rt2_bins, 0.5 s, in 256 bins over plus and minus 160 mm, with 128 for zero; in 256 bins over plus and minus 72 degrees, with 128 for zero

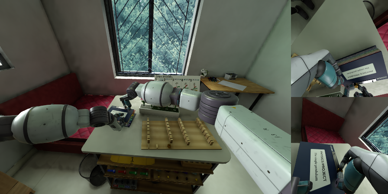R 890 156 53, 0 -1 -100, 81 59 0, 3, tips 24 41 132, 27 76 135, 9 55 91. L 763 166 77, 94 -25 -25, 30 19 94, 0, tips 22 -43 153, 24 -73 155, 9 -54 93. Base. Head 0 32. Camera 241 -1 573, 85 0 -53, 0 -100 0

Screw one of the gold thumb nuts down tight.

0 125 127 128 128 128 44 255 129 134 126 129 122 126 128 128 123 128 128 128 128 128 128 238 128 128 128 128 128 128 128 128 128 128 128 128 128 128
